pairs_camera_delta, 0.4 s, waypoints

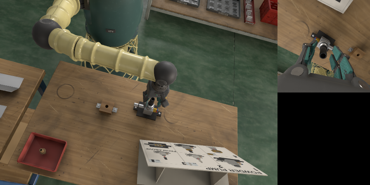R 61 36 930, -13 45 89, -99 -2 -13, 52. Base. Camera 964, 14 -45 -88

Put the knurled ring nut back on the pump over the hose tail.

position x=+17 y=-31 z=-38 rotation rx=-0.4 ry=-0.3 rz=+0.1 | base forward=+0 left=+0 turn_left=+0.0
